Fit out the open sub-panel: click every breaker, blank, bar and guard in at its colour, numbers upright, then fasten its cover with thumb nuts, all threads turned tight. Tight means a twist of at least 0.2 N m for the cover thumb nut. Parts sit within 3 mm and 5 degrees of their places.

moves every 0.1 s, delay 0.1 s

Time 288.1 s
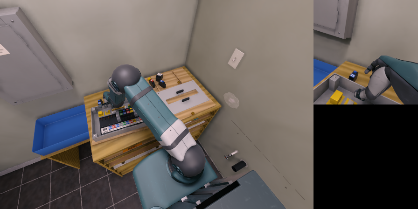C554 R406685395452587505469478593036t515512625i515582625m506544574e476573332 E476554

R550502543504501486500
R550502543504501486500
R550503543503500486500
R551503542503500486500
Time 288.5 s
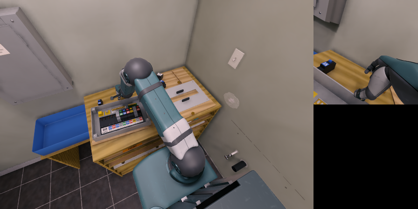C554 R427686412470595511466478591036t515511625i515582625m506544574e485572339 E476554

R551503542502499487500
R551502543502499487500
R551503543501499487500
R551503543500498487500
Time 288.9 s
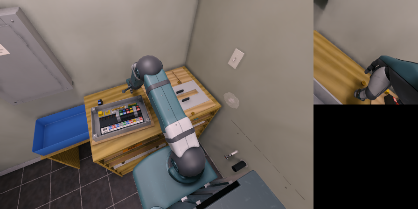C554 R448687430489598514461482590036t515511625i515582625m506544574e494574346 E476554

R550503544500497487500
R550503543500497487500
R550504542499497488500
R548505540499497489500
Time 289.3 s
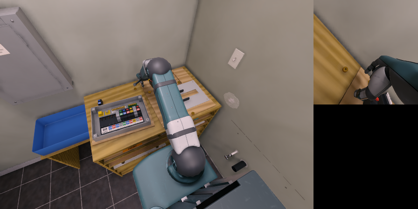C554 R470689448507599514455491589036t515511625i515582625m506544574e503582353 E476554

R543507536499496490500
R531508525499497493500
R519509515500498496500
R509505507
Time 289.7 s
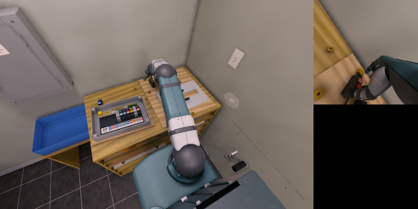C554 R487692463520597512450500587036t515511625i515582625m506544574e510594359 E476554

R503502502
R501500500500500500500
hold
R500500500
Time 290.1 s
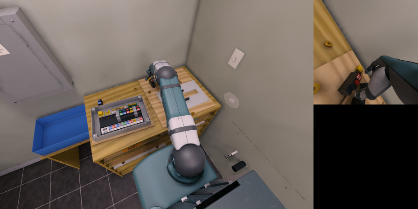C554 R489693465522597513450500586036t515511625i515582625m506544574e511596360 E476554

R500502500
R499507501
R499513503
R500516503
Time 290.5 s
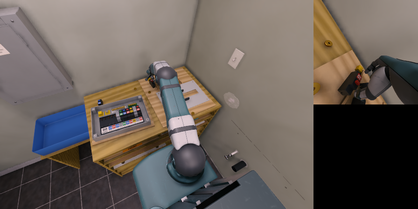C554 R489694465522597513450500586036t515511625i515582625m506544574e511597361 E476554

R500515501
R500508500
hold
hold
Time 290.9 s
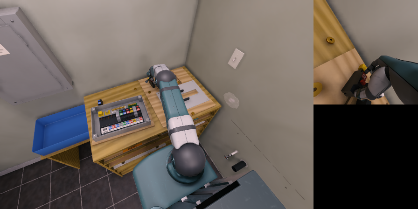C554 R489700465522597512450500586036t515511625i515582625m506544574e510603361 E476554

Rt500506500i500495500
hold
Rt500506500i500495500
Rt500504500i500495500
Rt500504500i500495500
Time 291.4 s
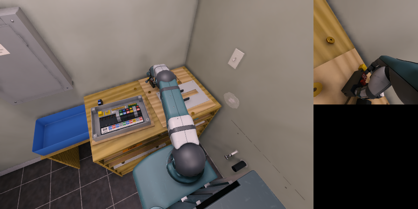C554 R489700465522597513450500586029t515516625i515578625m506544574e510603362 E476554

Rt500499500i500495500
Rt500503499i500497499
Rt500507499i500494499m501500498
Rt501512498i501491498m501500497
Ri501491499
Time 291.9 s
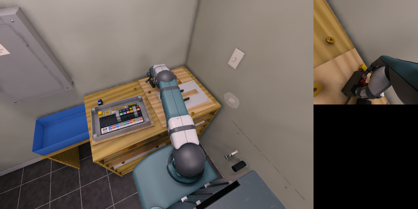C554 R489700465522597513450500586027t515517624i515575625m506543574e510603362 E476554

Rt500511498i501490498m500500497
Rm500500497
Rm500500497
R500498500m500500497
R500493500
R500486500i501490499m500500497
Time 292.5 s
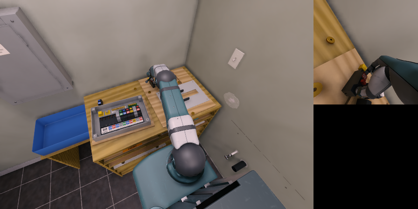C554 R489700465522597513450500586025t515519624i515575625m507544568e510602361 E476554

R500482500
R500482500m500500497
R500488500
hold
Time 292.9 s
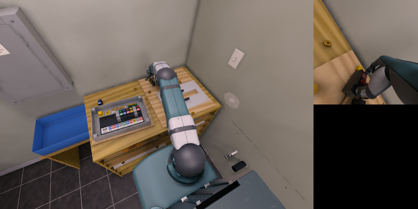C554 R489693466522597513450500586025t515519624i515575625m507544565e511598361 E476554

Ri501489498m500501499
hold
R499500499
R492500496500499500500
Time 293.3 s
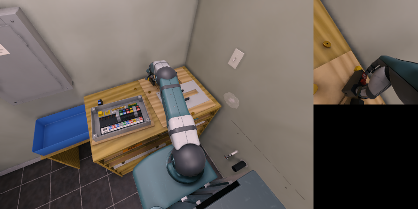C554 R489692465522597513450500586026t515519624i515575625m507544563e511597360 E476554

R483500492500497500500
R466501485500494500500
R452502479500492500500
R441502475500490500500
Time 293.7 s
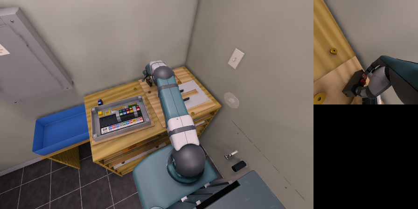C554 R479693461521597514445500583026t515519624i515575625m507545563e507595359 E476554

R437503472500490500500
R435504471500489500500
R435503471500489500500
R435503471500489500500
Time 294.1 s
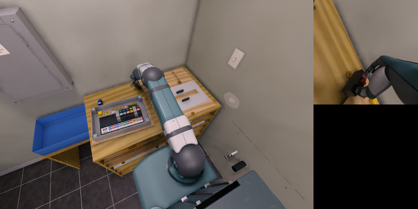C554 R453694450519597517432500574026t515519624i515575625m507545563e496593355 E476554

R435503471500490500500
R438505473500490500500
R445506476500491500500
R463510483
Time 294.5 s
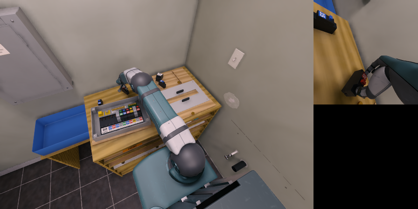C554 R427696438517597520422500563026t515519624i515575625m507545563e484596350 E476554

R481512491500498501500
R493513496
R498510499
R500506499500500500500
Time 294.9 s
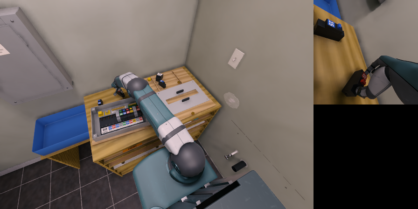C554 R420701435515597520420500560026t515519624i515575625m507545563e479602348 E476554

hold
hold
R499504500501499499500
R499507500502496498500
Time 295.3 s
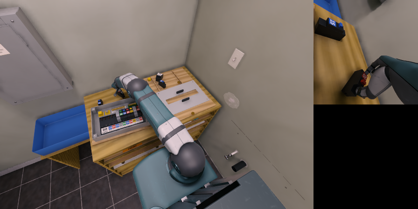C554 R419702435515597520420500560026t515519624i515575625m507545563e479603348 E476554

R499507498507490495500
R499508497513483492500
R500508495517480491500
R500509494520480491500
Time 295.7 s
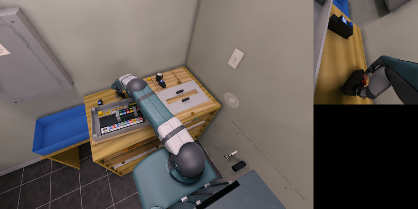C554 R419703435518591537411499545026t515518624i514574625m507545563e478603348 E476554

R500509494521481492500
R500509494521483493500
R500508495517488495500
R500506496512492497500t503510499
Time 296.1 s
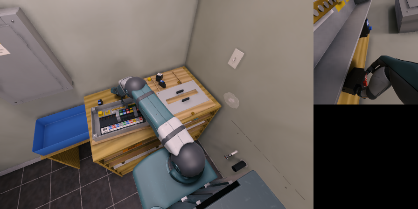C554 R419703435514576563403499523026t514519624i514575625m507545563e478600347 E476554

R500502498506496498500
R500498499
hold
R500499499
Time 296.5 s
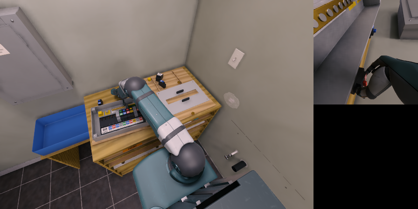C554 R419703434512569572401500517026t515519624i515575625m507545563e477599346 E476554

hold
hold
Rt500508499i501492499
Rt500503500i500497500
Rt500499500i500501500
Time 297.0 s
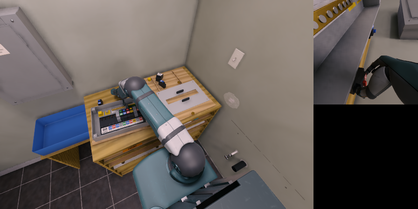C554 R419703434512569572401500516026t516518624i515575625m507545563e477599346 E476554

Rt500497500i500503500
Rt500495500i500505500
Rt500493500i500507500m500499505
Rt500495500i500505500m500500506
